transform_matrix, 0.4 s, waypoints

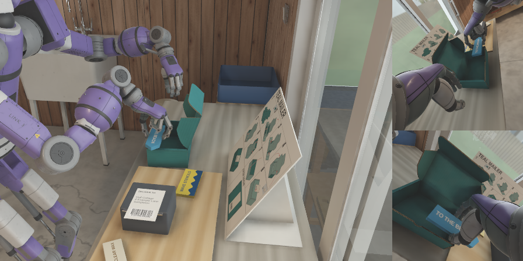R 466 90 112, 3 -1 -100, 100 4 3, 40, tips 14 17 124, 23 72 125, 6 72 126, -10 43 56. L 468 358 157, 0 0 -100, -61 79 0, 29, tips 15 -25 124, 24 -69 125, 6 -69 125, -10 -40 66. Base. Camera 700 -872 646, -9 88 -47, 99 11 1
right matrix: -0.045 0.999 0.031 0.466 0.999 0.045 -0.006 0.090 -0.008 0.031 -1.000 0.112; gripper: 0.040; thumb: 0.014 0.017 0.124; index: 0.023 0.072 0.125; middle: 0.006 0.072 0.126; ring: -0.010 0.043 0.056
left matrix: -0.790 -0.613 0.004 0.468 -0.613 0.790 0.002 0.358 -0.005 0.000 -1.000 0.157; gripper: 0.029; thumb: 0.015 -0.025 0.124; index: 0.024 -0.069 0.125; middle: 0.006 -0.069 0.125; ring: -0.010 -0.040 0.066
base: 0.000 0.000 0.000

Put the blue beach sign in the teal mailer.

right matrix: -0.047 0.998 0.033 0.497 0.999 0.047 0.000 0.174 -0.002 0.033 -0.999 0.062; gripper: 0.025; thumb: 0.015 0.039 0.119; index: 0.022 0.063 0.123; middle: 0.006 0.060 0.122
left matrix: -0.790 -0.613 0.004 0.468 -0.613 0.790 0.001 0.358 -0.004 -0.002 -1.000 0.157; thumb: 0.015 -0.026 0.124; middle: 0.006 -0.070 0.125; ring: -0.010 -0.040 0.065
